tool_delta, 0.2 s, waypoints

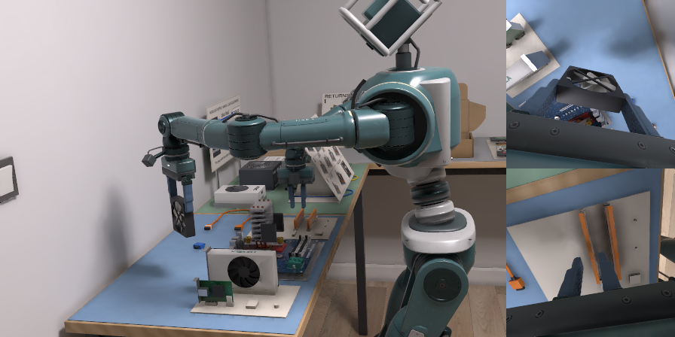R 102 569 1931, 0 100 0, 96 0 -27, 25. L -222 437 1569, 0 100 1, -49 -1 87, 92. Base. Camera 638, -2 22 97, 100 8 0

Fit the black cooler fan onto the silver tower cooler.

R500500500 L458491471500500513494 B500500500
